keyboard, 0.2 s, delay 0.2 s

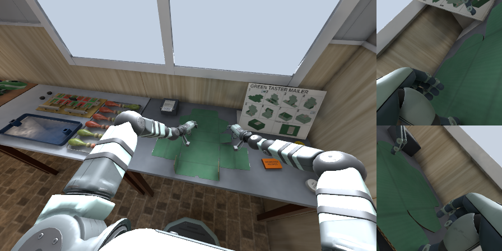R 255 644 494, -13 91 39, -32 -41 86, 34, tips 9 7 104, 12 70 105, 5 37 62, -8 34 56. L 31 670 536, 27 91 32, -58 42 -70, 48, tips 11 -9 104, 18 -70 106, 4 -70 105, -10 -70 102. Base. Camera 697, 0 76 65, 100 0 0

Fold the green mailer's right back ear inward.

R> a4 r10 x8 thumb 1 1 0 L> z2
